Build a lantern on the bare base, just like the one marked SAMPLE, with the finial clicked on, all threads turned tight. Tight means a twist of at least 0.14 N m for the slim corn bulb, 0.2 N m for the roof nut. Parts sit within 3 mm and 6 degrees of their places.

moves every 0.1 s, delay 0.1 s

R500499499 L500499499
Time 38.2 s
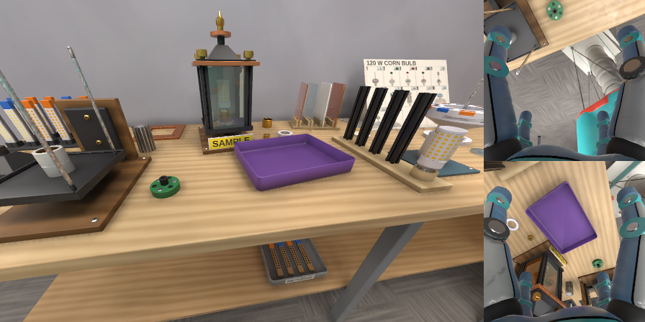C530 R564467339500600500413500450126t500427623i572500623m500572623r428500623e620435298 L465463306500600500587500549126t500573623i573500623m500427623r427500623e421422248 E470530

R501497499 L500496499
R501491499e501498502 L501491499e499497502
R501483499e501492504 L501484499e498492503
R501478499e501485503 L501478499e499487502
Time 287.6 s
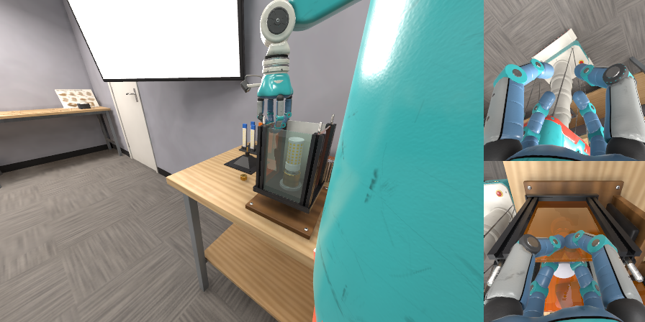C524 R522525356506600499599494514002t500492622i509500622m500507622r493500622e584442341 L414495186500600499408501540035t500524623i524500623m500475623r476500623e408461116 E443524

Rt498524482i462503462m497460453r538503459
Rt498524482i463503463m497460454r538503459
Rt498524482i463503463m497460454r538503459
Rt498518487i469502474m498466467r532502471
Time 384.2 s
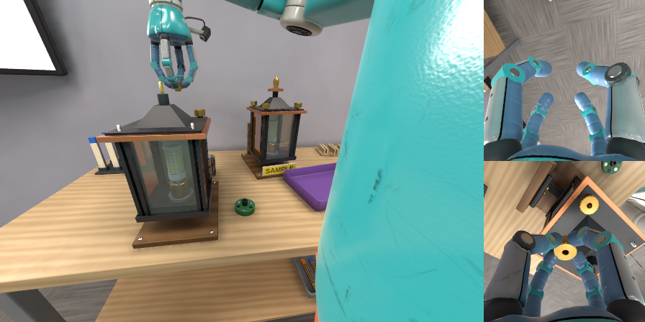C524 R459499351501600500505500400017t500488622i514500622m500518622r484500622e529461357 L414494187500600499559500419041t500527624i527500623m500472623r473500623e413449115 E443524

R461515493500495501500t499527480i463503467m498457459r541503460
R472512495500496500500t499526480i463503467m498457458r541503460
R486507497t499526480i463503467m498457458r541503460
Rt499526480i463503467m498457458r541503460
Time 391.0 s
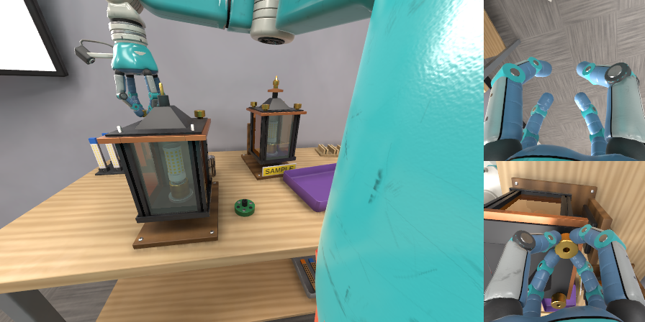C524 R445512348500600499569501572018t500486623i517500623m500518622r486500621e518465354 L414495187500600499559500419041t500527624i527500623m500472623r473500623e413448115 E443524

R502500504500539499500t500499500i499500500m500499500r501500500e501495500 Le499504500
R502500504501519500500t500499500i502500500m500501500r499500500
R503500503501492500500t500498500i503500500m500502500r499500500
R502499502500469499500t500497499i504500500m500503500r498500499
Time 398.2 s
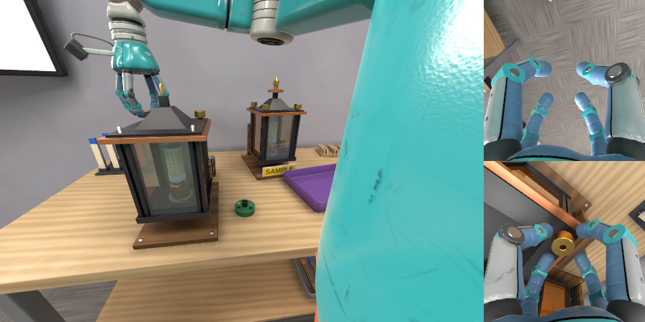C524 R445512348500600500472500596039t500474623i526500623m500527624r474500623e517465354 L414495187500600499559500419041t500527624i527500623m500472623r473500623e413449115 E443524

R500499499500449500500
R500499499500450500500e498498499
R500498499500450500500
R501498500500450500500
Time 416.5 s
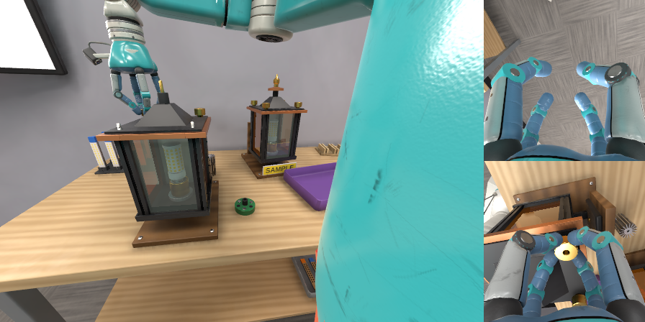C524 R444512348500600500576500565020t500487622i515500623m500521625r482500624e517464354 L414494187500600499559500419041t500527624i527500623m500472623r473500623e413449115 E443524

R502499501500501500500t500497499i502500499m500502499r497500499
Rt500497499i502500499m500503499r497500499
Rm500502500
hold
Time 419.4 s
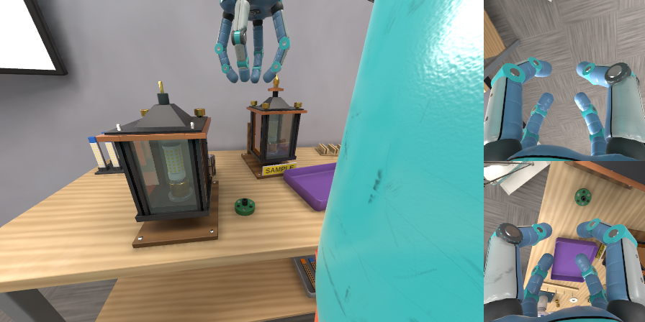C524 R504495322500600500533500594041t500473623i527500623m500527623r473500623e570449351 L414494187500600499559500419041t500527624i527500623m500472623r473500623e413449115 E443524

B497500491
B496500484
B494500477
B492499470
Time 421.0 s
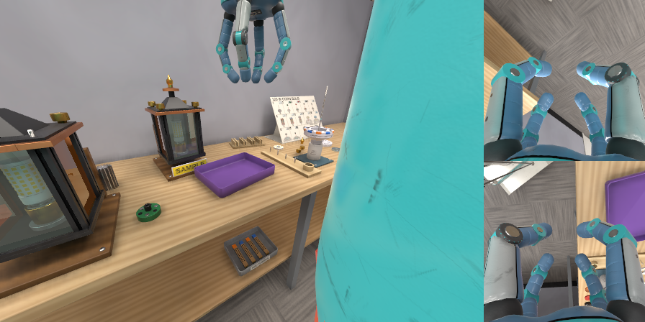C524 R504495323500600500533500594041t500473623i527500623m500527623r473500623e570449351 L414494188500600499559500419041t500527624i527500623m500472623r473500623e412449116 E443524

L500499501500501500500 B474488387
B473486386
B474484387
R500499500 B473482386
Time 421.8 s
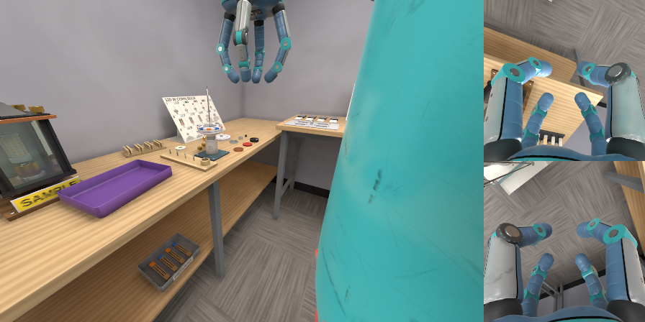C524 R504495323500600500533500594041t500473623i527500623m500527623r473500623e575449349 L414494188500600499558500419041t500527624i527500623m500472623r473500623e410449118 E443524

B475474389
R501498499 B478472394
B480471395
B482470397
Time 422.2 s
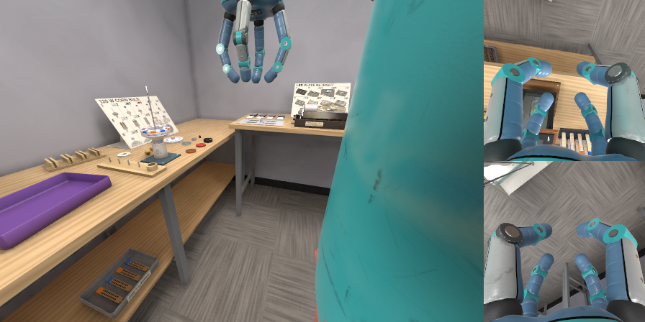C524 R504495323500600500533500594041t500473623i527500623m500527623r473500623e570449351 L414494188500600499558499419041t500527624i527500623m500472623r473500623e412449116 E443524

B484469400
B486467405
L500499500 B488467409
B489466415
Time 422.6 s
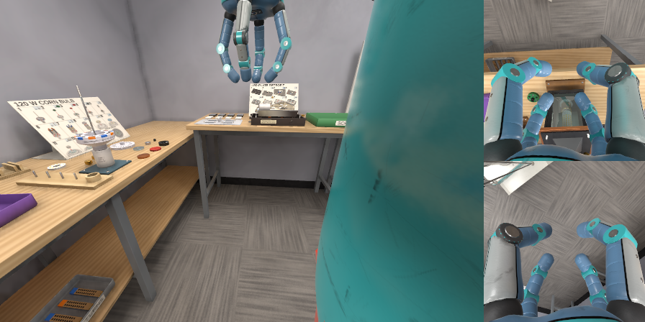C524 R504495323500600500533500594041t500473623i527500623m500527623r473500623e574449349 L414494188500600499558499419041t500527624i527500623m500472623r473500623e410449117 E443524

B490465420
B491464426
B492463432
R499499500 B494463437
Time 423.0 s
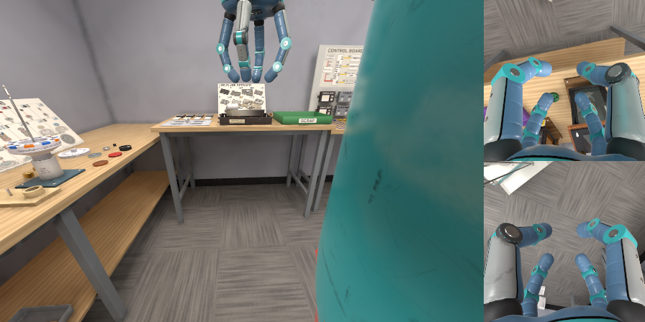C524 R504495323500600500533500594041t500473623i527500623m500527623r473500623e570449351 L414494188500600499558500419041t500527624i527500623m500472623r473500623e412449116 E443524

B495462445
L500499500500499500500 B497461462
B498460470
B499459482
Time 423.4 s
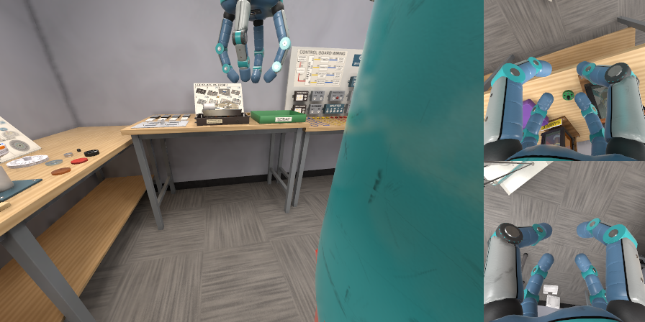C524 R504495323500600500533500594041t500473623i527500623m500527623r473500623e571449351 L414494188500600500559500419041t500527624i527500623m500472623r473500623e412449116 E443524

R499499500 L501499499
hold
hold
hold
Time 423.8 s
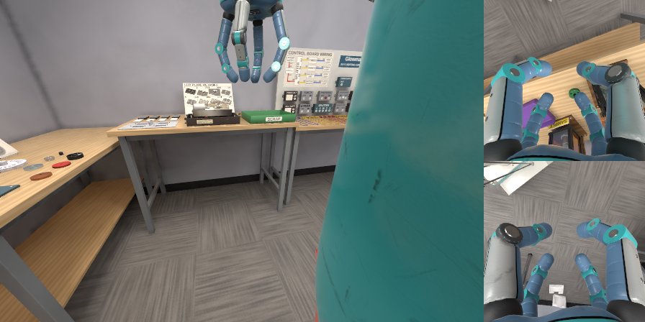C524 R504495323500600500533500594041t500473623i527500623m500527623r473500623e570449351 L414494187500600499559500419041t500527624i527500623m500472623r473500623e413449115 E443524

hold
hold
B502500499
B507500497
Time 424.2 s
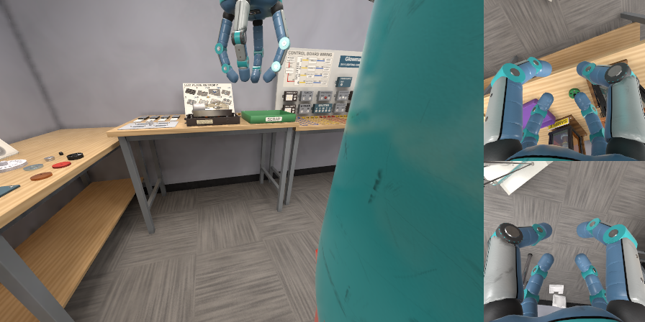C524 R504495323500600500533500594041t500473623i527500623m500527623r473500623e570449351 L414494188500600500559500419041t500527624i527500623m500472623r473500623e412449115 E443524

B514500489
B522500488
B530501495
B538501492
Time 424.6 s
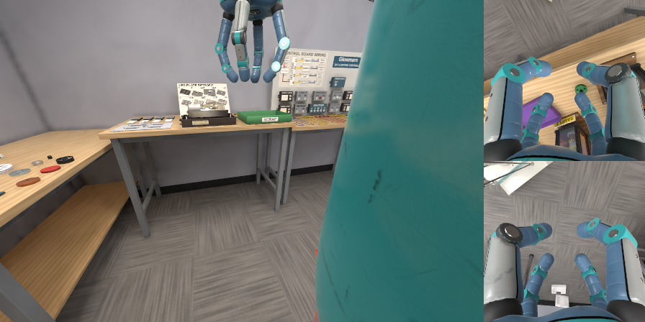C524 R504495323500600500533500594041t500473623i527500623m500527623r473500623e570449351 L414494187500600500559500419041t500527624i527500623m500472623r473500623e412449115 E443524

B545500486
B550500482
B556500480
B560500478
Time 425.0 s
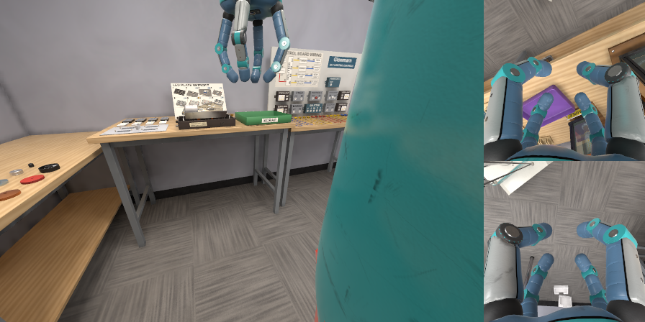C524 R504495323500600500533500594041t500473623i527500623m500527623r473500623e570449351 L414494187500600500559500419041t500527624i527500623m500472623r473500623e412449115 E443524

B564499474
R501499500 B567499472
L500499501 B568498474
B568498473
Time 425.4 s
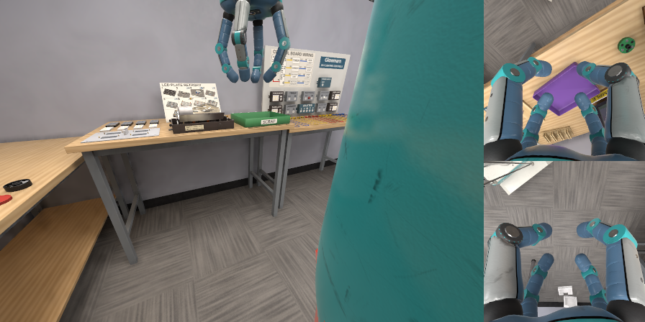C524 R504495323501600500533500594041t500473623i527500623m500527623r473500623e570449351 L414494188500600499559500419041t500527624i527500623m500472623r473500623e413449115 E443524

B569497475
B567497478
B565497481
B561496485
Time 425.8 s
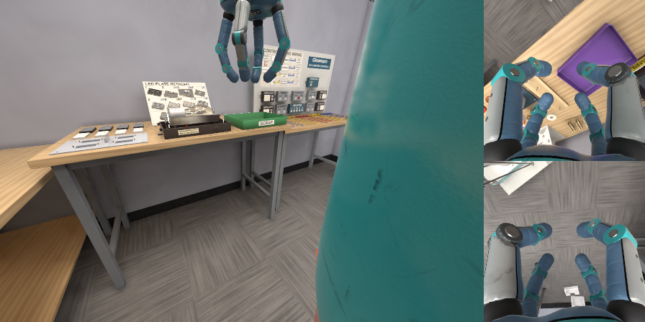C524 R504495323500600500533500594041t500473623i527500623m500527623r473500623e570449351 L414494188500600500559500419041t500527624i527500623m500472623r473500623e413449115 E443524

R500499500 B556496489
B552496495
B546496499
B538495501
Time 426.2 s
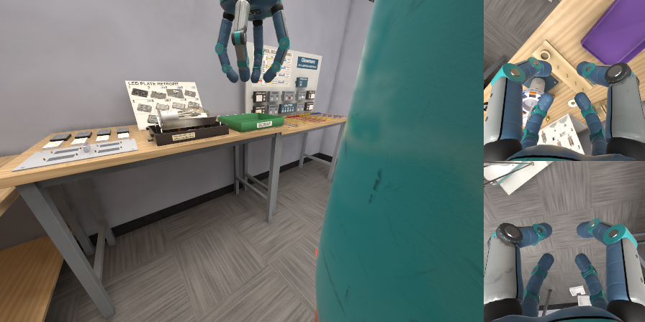C524 R504495323501600500533500594041t500473623i527500623m500527623r473500623e571449351 L414494188500600499559499419041t500527624i527500623m500472623r473500623e413449115 E443524

B531495505
L503498498 B524495510
B515494514
B506494514
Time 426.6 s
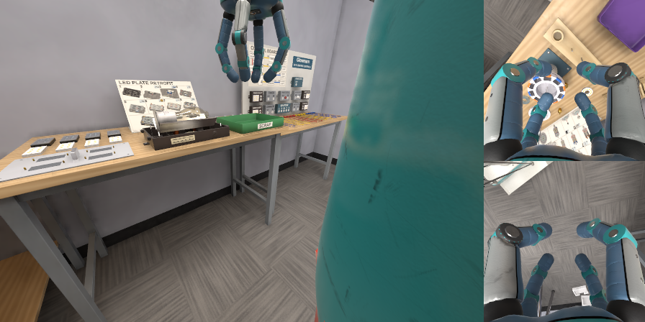C524 R504495323501600500533500594041t500473623i527500623m500527623r473500623e570449351 L414494188500600499559499419041t500527624i527500623m500472623r473500623e413449115 E443524

hold
hold
hold
hold
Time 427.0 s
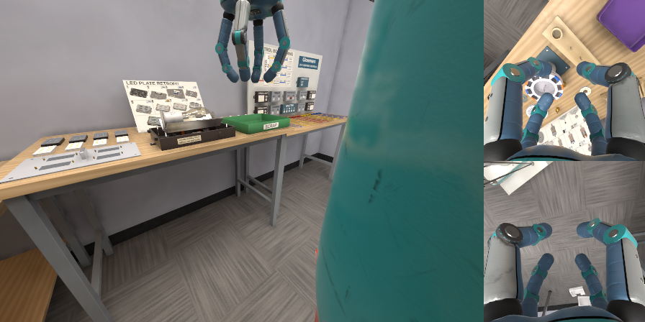C524 R504495323500600500533500594041t500473623i527500623m500527623r473500623e570449351 L414494187500600500559500419041t500527624i527500623m500472623r473500623e413449115 E443524

hold
hold
B500500500 E502500
E513500
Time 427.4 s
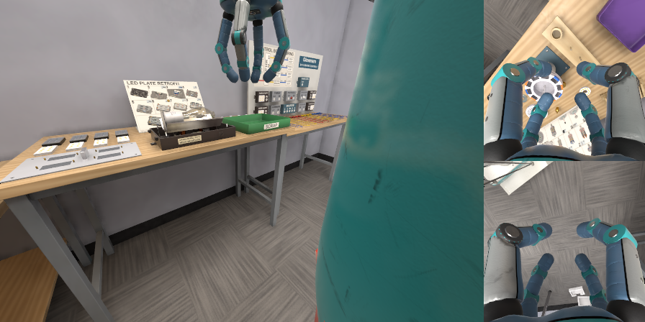C524 R504495323500600500533500594041t500473623i527500623m500527623r473500623e570449351 L414494188500600500559500419041t500527624i527500623m500472623r473500623e412449116 E443524

E534500
E561500
E589500
E615500
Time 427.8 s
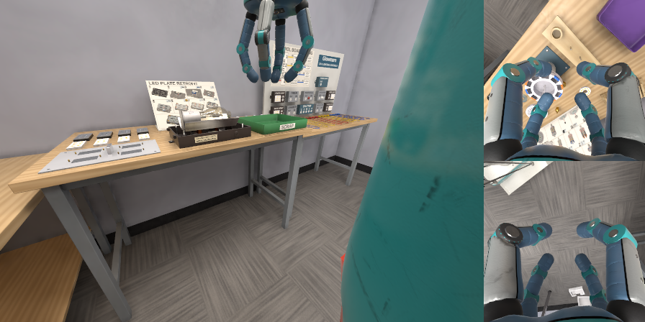C524 R525495320500600500553500585041t500473623i527500623m500527623r473500623e596449333 L407494208500600500539500408041t500527624i527500623m500472623r473500623e390449138 E456524

E636500
E653500
E664500
E668500
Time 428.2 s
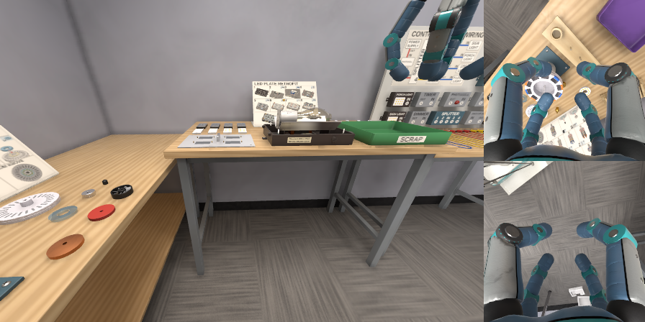C524 R569495293500600500590500544041t500473623i527500623m500527623r473500623e637449267 L411494259500600500486500401041t500527624i527500623m500472623r473500623e359449208 E488524

E666500
E659500
E646500
E627500
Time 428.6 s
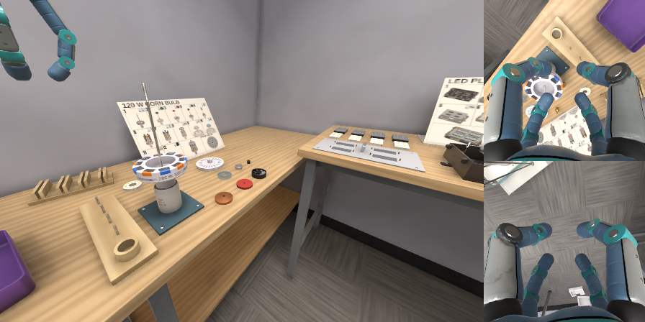C524 R595495223500600500594500466041t500473623i527500623m500527623r473500623e623449156 L461494314500600500419500442041t500527624i527500623m500472623r473500623e388449316 E534524

E603500
E575500
E545500
hold
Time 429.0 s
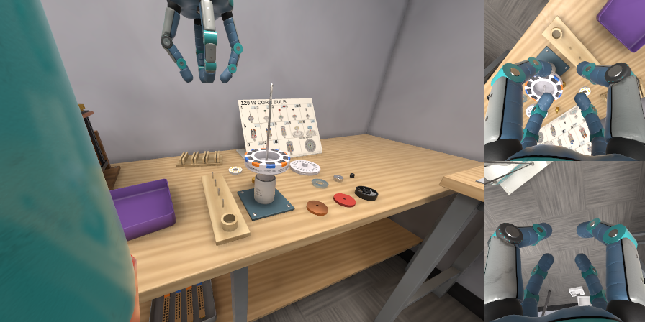C524 R587495189500600499576500435041t500473623i527500623m500527623r473500623e590449117 L494494322500600500403500474041t500527624i527500623m500472623r473500623e427449349 E554524

hold
hold
hold
hold
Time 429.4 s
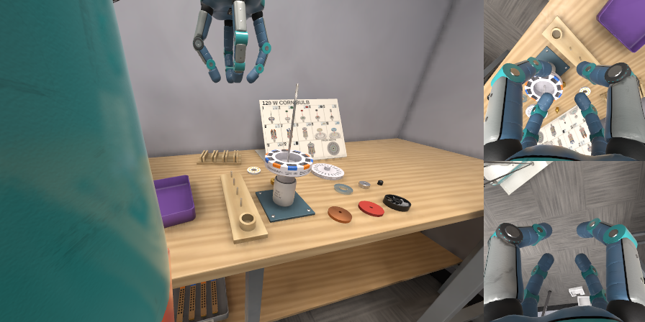C524 R585495185500600500573500431041t500473623i527500623m500527623r473500623e584449113 L498494322500600500402500479041t500527624i527500623m500472623r473500623e433449353 E557524

hold
L501504513500489500500
L503509526500476500500
L506514536500467500500
L508516541501462499500
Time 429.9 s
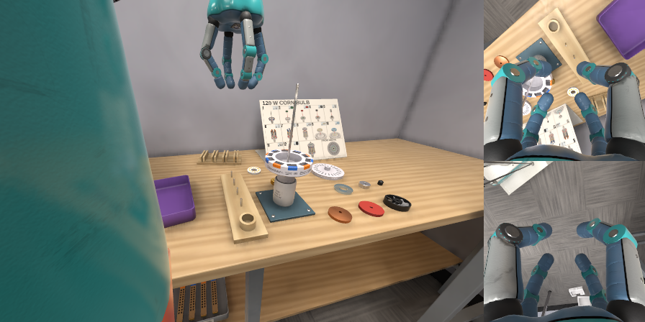C524 R585495185500600500573500431041t500473623i527500623m500527623r473500623e584449113 L500498332499600500414499449041t500527624i527500623m500472623r473500623e431450353 E557524

L510516541501460499500
L513516540501460500500
L516517538501460500500
L518518536501459499500
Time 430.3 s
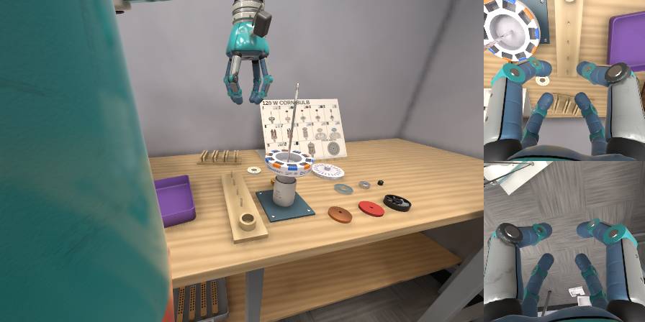C524 R585495185500600500573500431041t500473623i527500623m500527623r473500623e584449113 L506506350499600500459499409041t500527624i527500623m500472623r473500623e434454355 E557524

L521517534501460499500e519511508
L522517532501461499500e524511508
L525521529501463499500e526514508
L526528525501465500500e528515507
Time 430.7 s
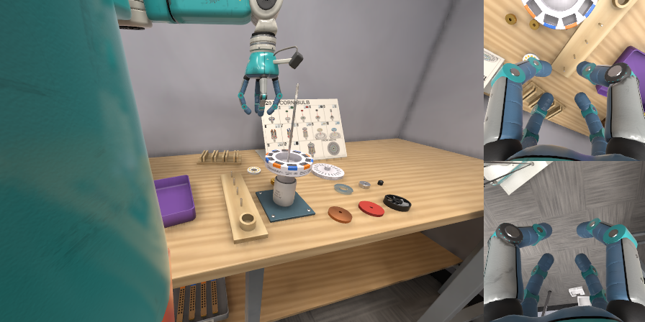C524 R585495185500600500573500431041t500473623i527500623m500527623r473500623e584449113 L518517366500600499524500403041t500527624i527500623m500472623r473500623e444460358 E557524

L528532523501464500500e530518506
L529534521501463499500
L531537519501463499500
L532538518501464499500
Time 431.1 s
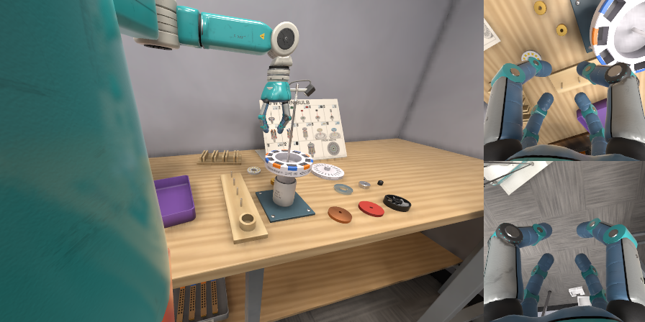C524 R585495185500600500573500431041t500473623i527500623m500527623r473500623e584449113 L532533375499600499572500431041t500527624i527500623m500472623r473500623e459469360 E557524

L530540515501469499500
L525545511501473500500
L518548507500482500500
L512548505500490499500
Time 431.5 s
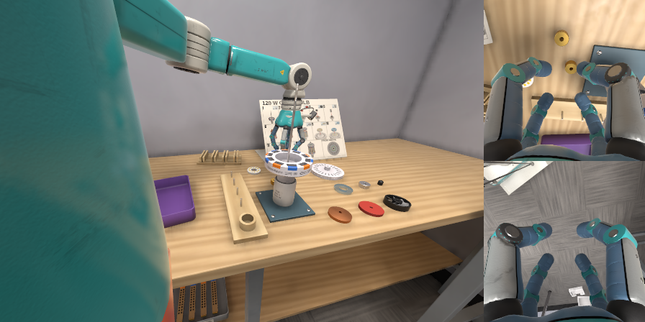C524 R585495185500600500573500431041t500473623i527500623m500527623r473500623e584449113 L541551379499600499591501459041t500527624i527500623m500472623r473500623e473481358 E557524

L507542503501493499500
L505531501501495499500
L503516500
hold
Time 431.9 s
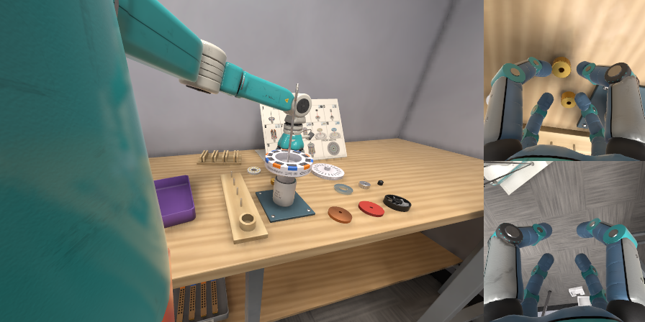C524 R585495185500600500573500431041t500473623i527500623m500527623r473500623e584449113 L544566380500600499594500466041t500527624i527500623m500472623r473500623e479489355 E557524

hold
hold
hold
hold
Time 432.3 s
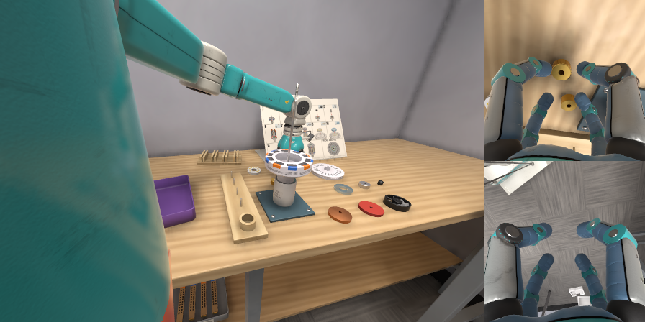C524 R585495185500600499573500431041t500473623i527500623m500527623r473500623e584449113 L544566380500600500594500466041t500527624i527500623m500472623r473500623e479489355 E557524

hold
L500498500
hold
hold
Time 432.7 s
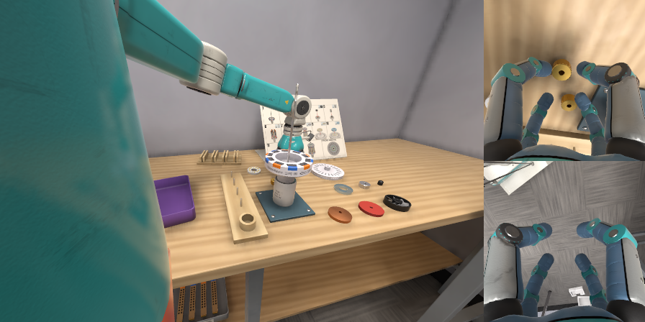C524 R585495185500600499573500431041t500473623i527500623m500527623r473500623e584449113 L544565380500600500594500466041t500527624i527500623m500472623r473500623e479489355 E557524

L500499499
hold
L500502500t500494500i495500500m500505500r504500500
L499509502
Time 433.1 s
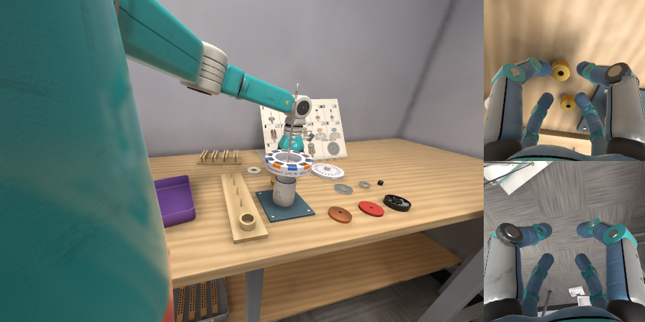C524 R585495185500600500573500431041t500473623i527500623m500527623r473500623e584449113 L544566380500600500594500466039t500526624i526500623m500473623r474500623e479490355 E557524

L499513503t500494499i495500500m500505500r504500500
L499513502t500494499i495500500m500505500r504500500
L499509500t500495500i495500500m500505500r504500500
L499504500t500496500i495500500m500505500r504500500
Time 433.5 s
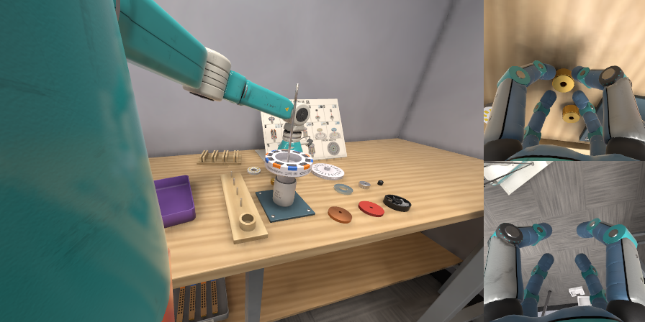C524 R585495185500600499573500431041t500473623i527500623m500527623r473500623e584449113 L544572381500600500594500466024t500517623i520500623m500480623r479500623e481493353 E557524

Lt500496500i495500500m500505500r504500500
Li495500500m500505500r504500500
Lt500501500i494500500m500500499r504500500
Lt500499499i498500499m500502499r501500500
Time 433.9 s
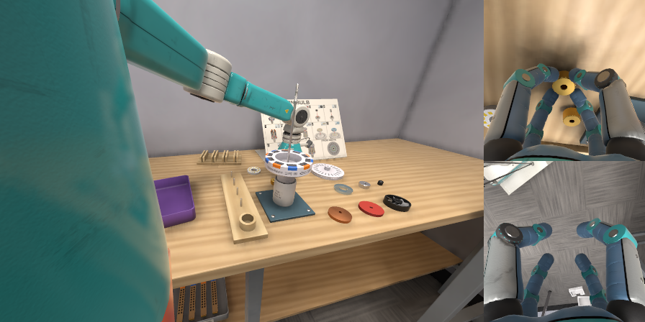C524 R585495185500600500573500431041t500473623i527500623m500527623r473500623e584449113 L544572381500600500594500466022t500517624i517500624m500481624r482500624e481493353 E557524

Lt500486493i481500489m500520489r518500490
Lt500474483i466500473m500536475r533500475
L500495499t500468475i458500460m500543461r541500462
L500488499i459500461
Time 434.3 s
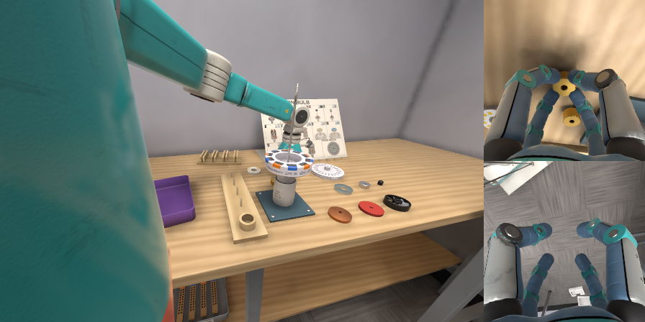C524 R585495185500600499573500431041t500473623i527500623m500527623r473500623e584449113 L544572381500600500594500466017t500514622i515500622m500483623r484500622e481493353 E557524

L500483500r539500465
L499481500i460500462
L499484500
L500491500
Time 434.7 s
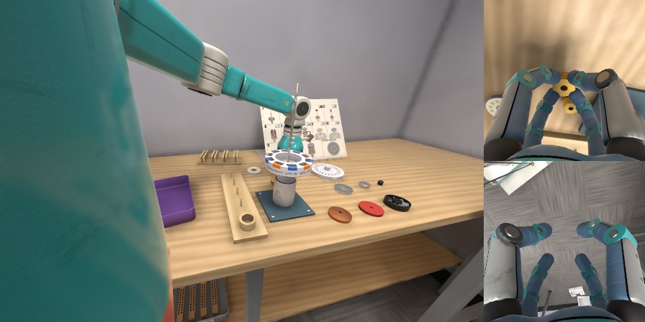C524 R585495185500600499573500431041t500473623i527500623m500527623r473500623e584449113 L544565381500600500594500466017t500514622i514500622m500483622r484500622e479489355 E557524

hold
hold
hold
L493485498
